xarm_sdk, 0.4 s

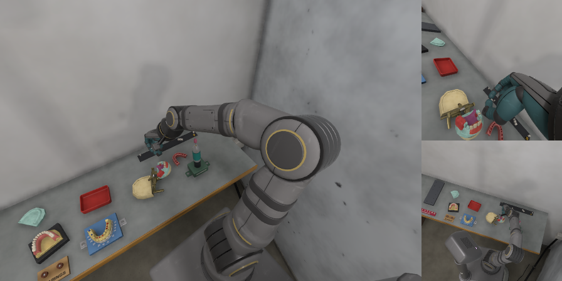R 440 3 180, -4 23 -97, 98 18 0, 0, tips 15 29 91, 16 45 92, 5 37 56. Base. Head -39 48. Camera 0 109 689, 52 -43 -74, -63 -78 0
arm.set_servo_cartesian([440.0, 3.4, 180.3, -179.9, -13.5, 100.4])
arm.set_gripper_position(0)
arm.move_thumb(14.6, 29.3, 90.9)
arm.move_index(15.5, 45.4, 92.2)
arm.move_middle(5.3, 37.4, 56.0)
base.move(0.0, 0.0, 0.0)
head.move(-39.1, 47.6)

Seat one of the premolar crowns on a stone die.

arm.set_servo_cartesian([393.6, 134.7, 154.7, -180.0, -14.2, 123.7])
arm.set_gripper_position(2)
arm.move_thumb(14.9, 32.8, 89.3)
arm.move_index(16.1, 41.5, 90.1)
arm.move_middle(5.2, 37.0, 56.3)
base.move(-0.1, 0.0, 0.0)
